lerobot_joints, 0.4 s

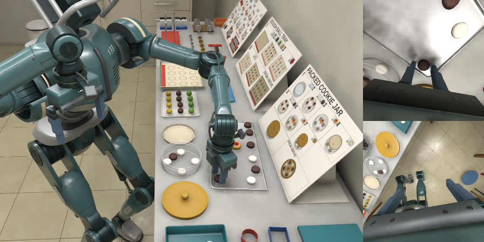R joints 127 57 -87 116 -55 110 -114, 324 -230 330, 0 0 -100, 0 -100 0, 110. L joints 82 21 -93 74 -95 84 -65, 537 95 26, -1 1 -100, 88 -47 -1, 38. Torso joints 337. Base. Camera 886 -596 821, -47 65 -60, 80 60 1
{"right_j1.pos": 126.9, "right_j2.pos": 57.1, "right_j3.pos": -86.9, "right_j4.pos": 116.4, "right_j5.pos": -55.1, "right_j6.pos": 110.1, "right_j7.pos": -113.6, "right_grip.pos": 100, "left_j1.pos": 82.4, "left_j2.pos": 20.8, "left_j3.pos": -92.5, "left_j4.pos": 73.6, "left_j5.pos": -95.3, "left_j6.pos": 83.6, "left_j7.pos": -64.8, "left_grip.pos": 35, "t1.pos": 337.1, "forward.pos": 0.0, "left.pos": 0.0, "turn_left.pos": 0.0}

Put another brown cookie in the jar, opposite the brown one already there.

{"right_j1.pos": 126.9, "right_j2.pos": 57.1, "right_j3.pos": -86.9, "right_j4.pos": 116.4, "right_j5.pos": -55.1, "right_j6.pos": 110.1, "right_j7.pos": -113.7, "right_grip.pos": 100, "left_j1.pos": 82.0, "left_j2.pos": 20.7, "left_j3.pos": -92.7, "left_j4.pos": 73.5, "left_j5.pos": -95.6, "left_j6.pos": 83.1, "left_j7.pos": -64.8, "left_grip.pos": 26, "t1.pos": 337.1, "forward.pos": -0.1, "left.pos": 0.0, "turn_left.pos": 0.0}
